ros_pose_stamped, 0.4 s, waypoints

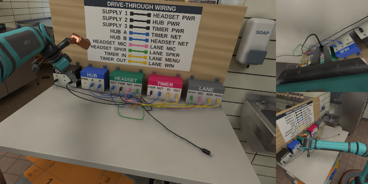R 737 -45 157, 29 -41 -86, 81 59 -1, 12. Base. Camera -28 -227 490, 88 -14 -46, -12 -99 6
pose: {position: {x: 0.7373, y: -0.0447, z: 0.1567}, orientation: {x: 0.437, y: 0.861, z: -0.123, w: 0.231}}
gripper: {position: 0.0118}
base: {forward: 0.0000, left: 0.0000, turn_left: 0.000}

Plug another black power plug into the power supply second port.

pose: {position: {x: 0.8544, y: 0.0486, z: 0.1295}, orientation: {x: 0.219, y: 0.940, z: -0.059, w: 0.253}}
gripper: {position: 0.0003}
